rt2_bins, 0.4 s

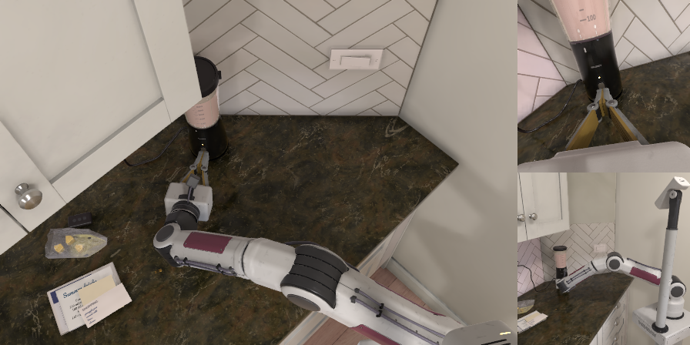R 608 505 57, 91 -24 -34, -26 -97 0, 0. Camera -85 414 1291, 46 -3 -89, -12 -99 -3

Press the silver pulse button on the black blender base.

0 112 131 130 128 128 126 184
